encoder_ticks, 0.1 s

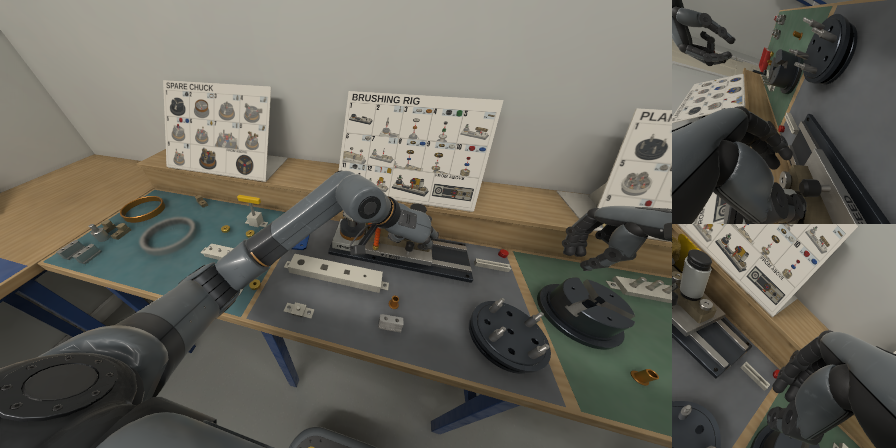R joints 101 118 -96 135 88 -52 32, 498 -340 1086, 0 0 -100, 99 17 0, 16, tips 17 31 123, 25 63 124, 6 63 125, -13 40 67. L joints 42 29 -29 100 -121 66 128, 554 -56 993, 53 -8 -85, 2 100 -9, 40, tips 17 -19 124, 26 -75 124, 6 -76 124, -13 -40 66. Torso joints 638. Base. Head 15 42. Camera 131 22 1400, 72 19 -67, 26 -97 0
3195,3389,958,3582,3046,1451,2408,16,17,31,123,25,63,124,6,63,125,-13,40,67,2522,2375,1718,3191,670,2803,3506,40,17,-19,124,26,-75,124,6,-76,124,-13,-40,66,638,0,0,2048,2219,2526

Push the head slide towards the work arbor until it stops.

3195,3389,958,3582,3045,1452,2408,16,17,30,124,25,63,124,6,63,124,-13,40,67,2523,2378,1721,3193,671,2807,3510,42,17,-16,124,27,-78,124,6,-78,124,-13,-40,66,638,0,0,2048,2219,2526
